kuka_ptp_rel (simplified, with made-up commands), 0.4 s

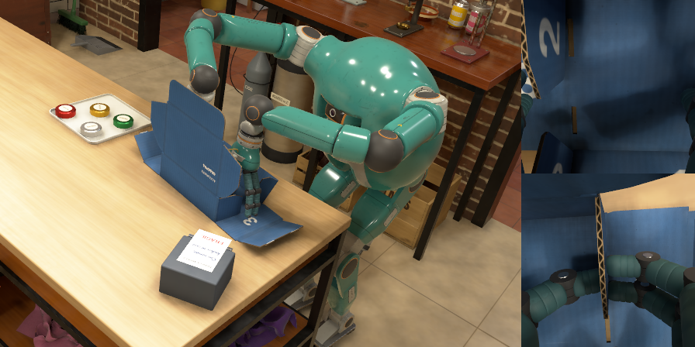R joints 123 57 -86 90 -94 75 -29, 630 -123 830, 28 0 -96, 2 -100 0, 0, tips 0 -10 129, 12 5 129, -12 5 131. L joints 118 49 -75 89 -95 87 -23, 591 70 830, 17 1 -99, 0 -100 -1, 126, tips 0 71 147, 12 -74 146, -12 -73 147. Torso joints 329. Base. Camera 1459 980 1716, -61 -58 -54, -75 64 15

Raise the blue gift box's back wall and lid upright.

R: SET_index({index_x 0.0, index_y 1.1, index_z 1.2})
L: PTP_REL {A1 0.21, A2 0.32, A3 0.16, A4 0.07, A5 0.26, A6 0.26, A7 -0.22}
L: GRIP(122.1)
L: SET_thumb({thumb_x 0.0, thumb_y -6.0, thumb_z -0.3})
L: SET_index({index_x 0.0, index_y 6.9, index_z -0.1})
L: SET_middle({middle_x 0.0, middle_y 6.2, middle_z -0.2})
